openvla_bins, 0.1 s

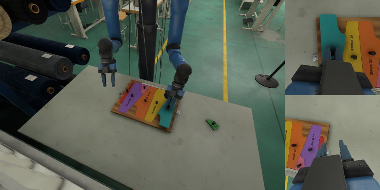R -203 -64 787, 1 94 34, -100 -1 6, 42. L 156 69 765, -29 89 36, -83 -42 38, 15. Base. Camera 684, -1 -65 -76

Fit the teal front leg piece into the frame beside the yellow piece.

128 128 128 128 128 128 115 128 129 129 128 128 128 1 128 128 128
